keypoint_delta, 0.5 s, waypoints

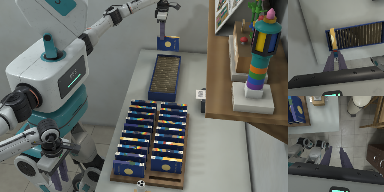R -310 1010 785, 0 100 0, -36 0 -93, 32. L 94 979 1803, 0 100 0, -17 0 -99, 14. Base. Camera 1191, -1 62 79, 100 1 0

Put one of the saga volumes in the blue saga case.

R500500500 L501555504503500515497500487 B500500500
